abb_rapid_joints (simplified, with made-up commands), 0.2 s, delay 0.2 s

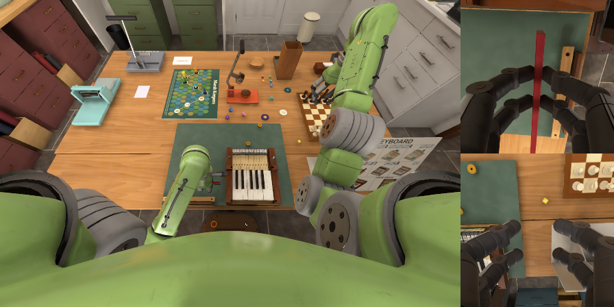R joints 20 31 78 5 119 149 -170, 580 -376 1104, 0 0 -100, 0 -100 0, 34, tips 18 -25 147, 18 25 147, -18 25 147, -18 -25 147. L joints -28 -59 69 104 55 -144 84, 284 101 916, 5 1 -100, -100 0 -5, 2, tips 18 9 146, 18 -9 146, -18 -10 146, -18 8 146. Torso joints 739. Base. Head 0 63. Camera 95 -1 1566, 45 0 -89, 0 -100 0
T_ROB_R: MoveAbsJ [19.7,30.8,77.6,4.9,119.2,148.8,-170.3], v10, fine, tool0;
T_ROB_R: g_MoveTo 34.1;
T_ROB_R: Set_thumb [18.3,-24.7,146.9];
T_ROB_R: Set_index [18.4,25.4,146.8];
T_ROB_R: Set_middle [-18.4,25.4,146.7];
T_ROB_R: Set_ring [-18.4,-24.9,146.6];
T_ROB_L: MoveAbsJ [-27.8,-59.1,68.6,103.9,55.0,-144.4,84.5], v10, fine, tool0;
T_ROB_L: g_MoveTo 2.1;
T_ROB_L: Set_thumb [18.3,9.4,146.1];
T_ROB_L: Set_index [18.4,-8.7,146.2];
T_ROB_L: Set_middle [-18.4,-9.9,146.1];
T_ROB_L: Set_ring [-18.4,8.2,146.2];
Set_torso [739.1];
Set_base [0.0,0.0,0.0];
Set_head [0.0,63.1];

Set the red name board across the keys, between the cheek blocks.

T_ROB_R: MoveAbsJ [19.7,30.6,77.8,4.9,119.2,148.8,-170.3], v10, fine, tool0;
T_ROB_R: g_MoveTo 34.0;
T_ROB_R: Set_index [18.4,25.3,146.9];
T_ROB_R: Set_middle [-18.4,24.9,146.7];
T_ROB_R: Set_ring [-18.4,-25.0,146.6];
T_ROB_L: MoveAbsJ [-44.4,-47.4,73.3,89.7,48.9,-141.8,97.3], v400, fine, tool0;
T_ROB_L: g_MoveTo 0.0;
T_ROB_L: Set_thumb [18.5,-5.8,138.8];
T_ROB_L: Set_index [18.4,14.5,134.0];
T_ROB_L: Set_middle [-18.4,12.9,134.3];
T_ROB_L: Set_ring [-18.4,-15.2,134.2];
Set_base [0.0,-0.2,0.0];
Set_head [0.0,62.9];
